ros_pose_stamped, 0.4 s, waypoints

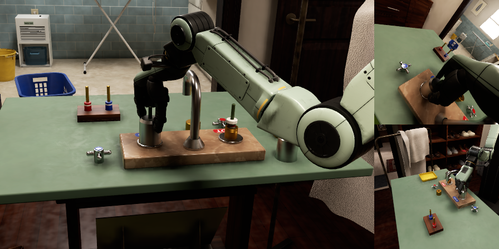R 736 95 892, 0 0 -100, 100 2 0, 28, tips 19 23 149, 19 88 150, 8 52 79, -13 50 70. Base. Camera -83 557 1278, 76 -53 -39, -55 -83 4
pose: {position: {x: 0.7360, y: 0.0946, z: 0.8919}, orientation: {x: -0.701, y: -0.714, z: -0.001, w: 0.001}}
gripper: {position: 0.0276}
thumb: {thumb_x: 0.0190, thumb_y: 0.0235, thumb_z: 0.1487}
index: {index_x: 0.0192, index_y: 0.0879, index_z: 0.1503}
middle: {middle_x: 0.0082, middle_y: 0.0523, middle_z: 0.0786}
ring: {ring_x: -0.0133, ring_y: 0.0497, ring_z: 0.0703}
base: {forward: 0.0000, left: 0.0000, turn_left: 0.000}

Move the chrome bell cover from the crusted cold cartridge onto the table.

pose: {position: {x: 0.7354, y: 0.0949, z: 0.9209}, orientation: {x: -0.701, y: -0.714, z: -0.001, w: 0.001}}
gripper: {position: 0.0128}
thumb: {thumb_x: 0.0204, thumb_y: 0.0401, thumb_z: 0.1458}
index: {index_x: 0.0213, index_y: 0.0709, index_z: 0.1464}
middle: {middle_x: 0.0082, middle_y: 0.0544, middle_z: 0.0761}
ring: {ring_x: -0.0133, ring_y: 0.0509, ring_z: 0.0672}
base: {forward: 0.0001, left: 0.0000, turn_left: 0.000}
